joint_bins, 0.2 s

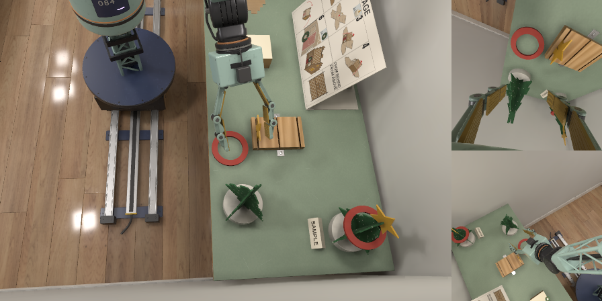R joints -22 39 125 38 -32 -14, 848 214 176, 72 -6 -69, 7 100 -1, 116. Torso joints 166. Base. Camera 1125 -42 1042, -28 20 -94, 38 92 8

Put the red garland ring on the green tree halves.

136 132 138 79 119 152 193 128 128 128 128
